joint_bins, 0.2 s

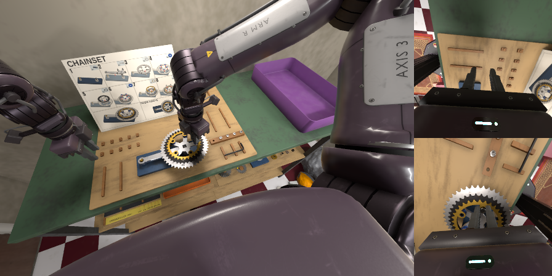R joints 130 21 -127 115 -55 25 -112, 420 -79 949, 0 0 -100, -92 -38 0, 12. L joints 126 51 -125 108 -78 19 52, 464 269 970, 0 0 -100, 100 0 0, 30. Torso joints 689. Base. Camera 123 -22 1388, 53 -19 -83, -33 -94 0

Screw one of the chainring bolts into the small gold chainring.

120 133 138 127 115 124 212 20 128 128 128 128 128 128 128 70 128 128 128 128
